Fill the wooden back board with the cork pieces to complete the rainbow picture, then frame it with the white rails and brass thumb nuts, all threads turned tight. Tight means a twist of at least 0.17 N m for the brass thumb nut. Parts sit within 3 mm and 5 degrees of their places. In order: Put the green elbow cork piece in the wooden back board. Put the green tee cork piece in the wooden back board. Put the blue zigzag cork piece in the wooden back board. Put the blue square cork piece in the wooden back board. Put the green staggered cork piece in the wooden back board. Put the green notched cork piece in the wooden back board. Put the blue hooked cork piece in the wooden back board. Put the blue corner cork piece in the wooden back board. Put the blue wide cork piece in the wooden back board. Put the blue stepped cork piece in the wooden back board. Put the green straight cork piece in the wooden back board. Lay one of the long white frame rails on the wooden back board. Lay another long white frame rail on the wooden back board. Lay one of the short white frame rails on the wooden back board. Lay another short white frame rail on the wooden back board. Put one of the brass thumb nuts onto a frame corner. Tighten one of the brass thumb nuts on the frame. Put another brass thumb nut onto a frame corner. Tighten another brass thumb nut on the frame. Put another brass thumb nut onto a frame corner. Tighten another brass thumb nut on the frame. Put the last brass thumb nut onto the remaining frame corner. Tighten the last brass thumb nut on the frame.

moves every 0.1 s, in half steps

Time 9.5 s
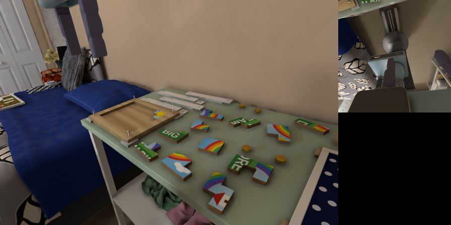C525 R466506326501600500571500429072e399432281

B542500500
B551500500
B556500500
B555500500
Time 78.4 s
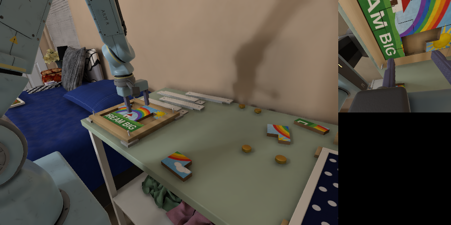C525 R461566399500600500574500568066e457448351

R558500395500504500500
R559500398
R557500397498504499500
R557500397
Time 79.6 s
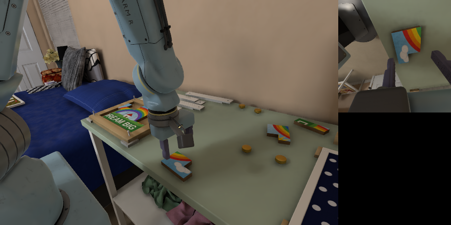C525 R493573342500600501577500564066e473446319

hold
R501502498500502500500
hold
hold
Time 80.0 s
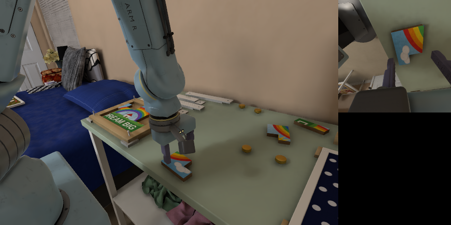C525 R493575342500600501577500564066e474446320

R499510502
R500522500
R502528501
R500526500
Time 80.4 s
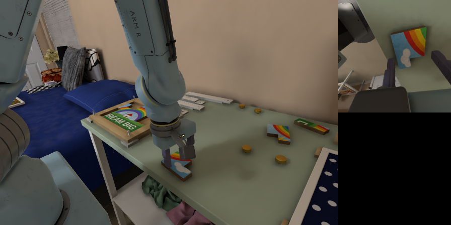C525 R493578342500600501577500564066e477449324

R500522500
R500516500
R500510500
R500504500500500500486
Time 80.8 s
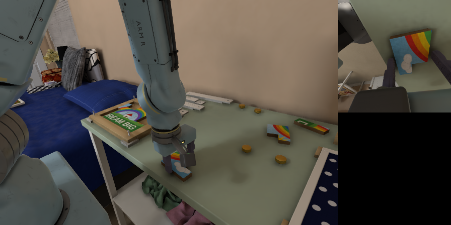C525 R493582342500600501577500564066e480452327

R502502501
hold
R501500503
hold
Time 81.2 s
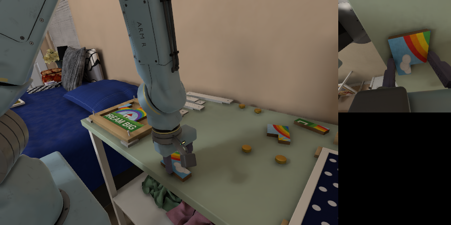C525 R494583342500600501577500564058e480452328

R500500500
R500500500500500500492
hold
R500500500
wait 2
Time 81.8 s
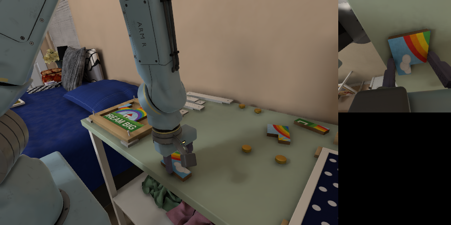C525 R494583342500600501577500564058e480452328

R500482500
R499464502498504499500
R492446516500518500500
R486438540500534500500
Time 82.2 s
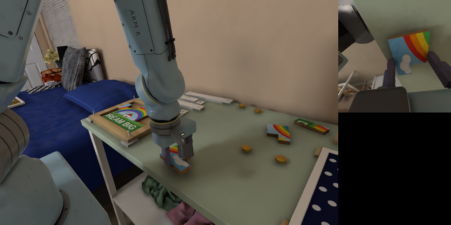C525 R493576344500600500581500559058e475447323

R478444569500550500500
R468458597500564500500
R465478606500572500500
R466490605500576500500
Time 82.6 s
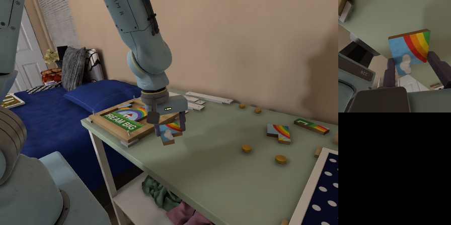C525 R487566363500600500599500517058e463443331

R468498603500580500500
R468500605500584500500
R466500603500586500500
R468500599501586498500
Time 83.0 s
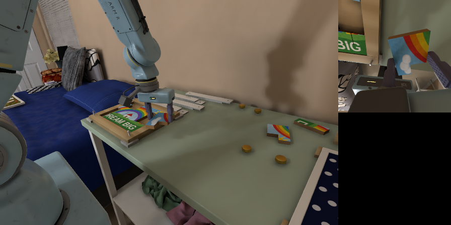C525 R479566385500600500589500455058e456446347

R468500597501586498500
R468500599502588501500
R468498599502586501500
R468498597500586500500e460530560
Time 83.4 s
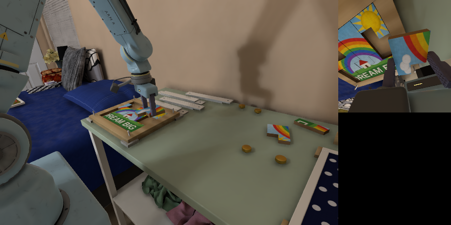C525 R473566404500600500550500414058e446450361

R466500603500588500500
R468502605500586500500
R464500610500584500500
R462500616503584499500
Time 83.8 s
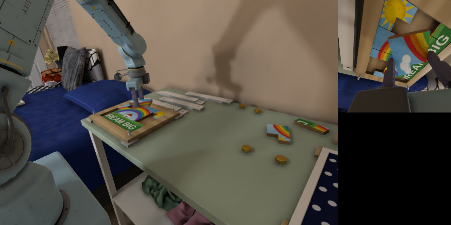C525 R464566430500600499479499402058e436460376

R464506610503572499500
R468512599502560501500
R478528575500546500500
R485542548500532500500
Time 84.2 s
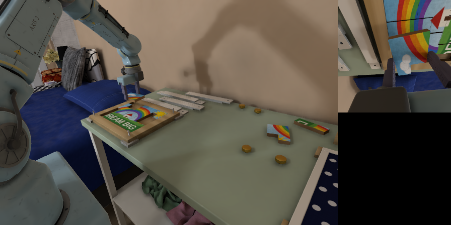C525 R457567450500600499439500421058e427473389

R497544522502518501500
R500536506502508501500
R503520499
R501508498
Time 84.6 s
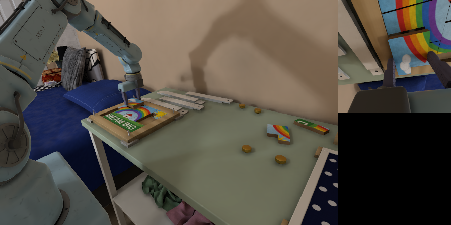C525 R455576454500600500430500429058e426479393

hold
hold
hold
R502502501
R502504501498502499500
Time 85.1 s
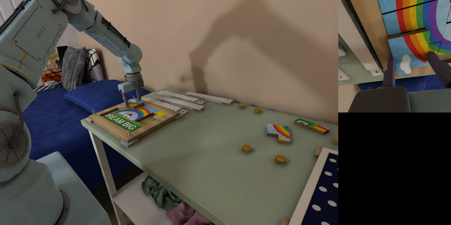C525 R455577454500600500430500429058e427479393

R502508501
R499510502
R500510500
R500510500
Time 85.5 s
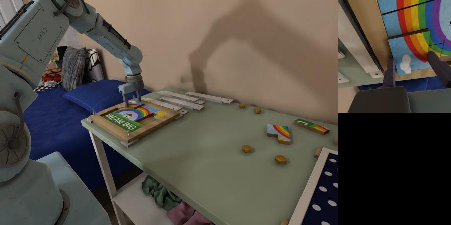C525 R456578454500600499429499429058e426480394

hold
R500502500
R500500500
hold
R500500500500500500508
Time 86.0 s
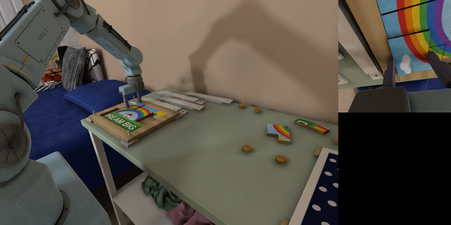C525 R456580454500600499429499429058e427481394

hold
R500500500500500500510
hold
hold
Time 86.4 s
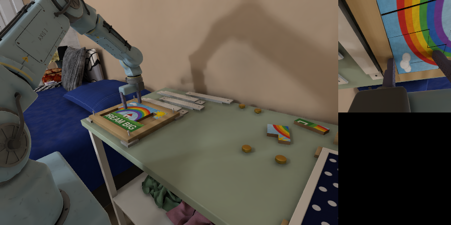C525 R456580454500600499429499429068e427481394

R500498500
R500496500
R500482500
R503464499
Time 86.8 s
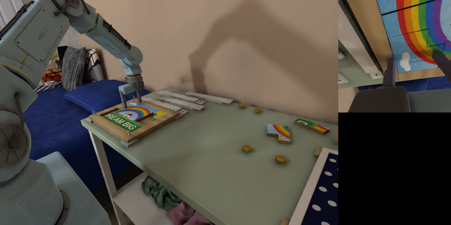C525 R456579454500600499429499429068e426480394

R518446489500498500497
R540438476
R568446458500498500500
R589464444500496500500
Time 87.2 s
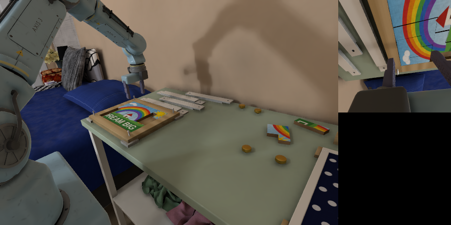C525 R464566449500600499430500428065e431472388

R605482437500496500500
R608492434500496500500
R606498433500496500500
R608500434500494500500
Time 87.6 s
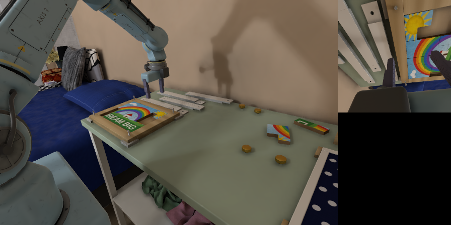C525 R488563435500600500433500426065e444467382

R605500435500494500500
R608500434500494500500
R608500432500494500500
R605502435500496500500
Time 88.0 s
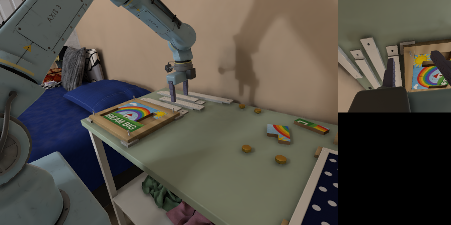C525 R512563420500600500437500423065e459468376

R608500434500496500500
R607500436500494500500
R608500434500494500500
R607500436500494500500
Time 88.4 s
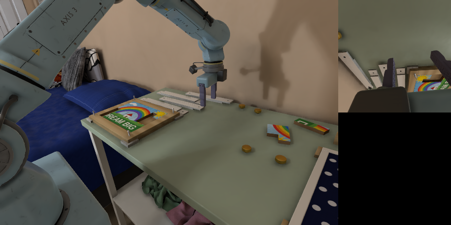C525 R533563408500600500439499420065e475472369

R610500434501494498500
R608502434501496498500
R605500437500496500500
R602500438500496500500
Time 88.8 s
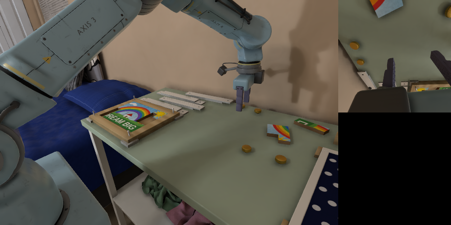C525 R560563392500600500443500418065e491480361

R591502445
R576500452501498498500
R557500465
R543500475500498500500
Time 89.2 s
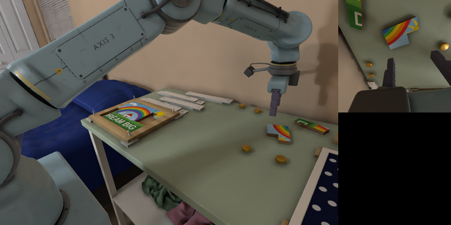C525 R577563381500600500444500417065e502490354

R526500486
hold
hold
hold
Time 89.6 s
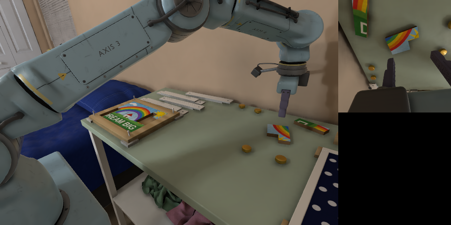C525 R580563379500600500445500416065e505494353

R495500515500498500500
R490502528500494500500
R489510530500492500500
R493520525500492500500
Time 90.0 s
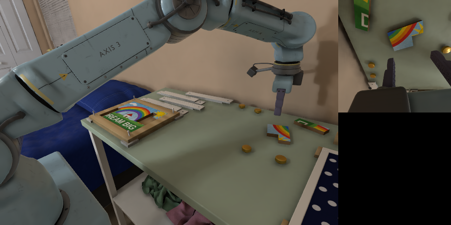C525 R578564384500600500448500415065e504495355

R495534520500490500500
R495544513500488500500
R498542506500488500500
R499536502500492500500
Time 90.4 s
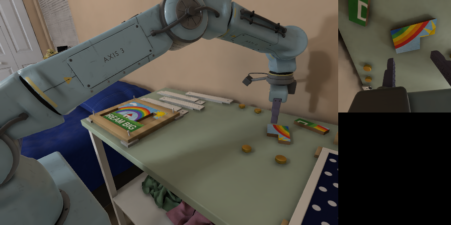C525 R577573387500600500455500410065e505499357

R500520500
hold
hold
R501510498
